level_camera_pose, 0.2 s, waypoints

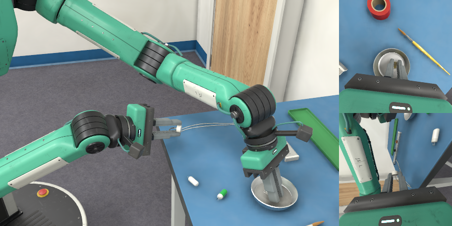R 14 525 701, 86 27 43, -10 92 -37, 16. L 231 589 550, 31 91 -28, -65 -1 -76, 11. Camera 610, 0 57 82, 100 0 0
R504631425586527543490592463016 L558647388531591472435499424011

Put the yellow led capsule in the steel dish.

R504631425586527543490592463010 L558647388531591472435499424008
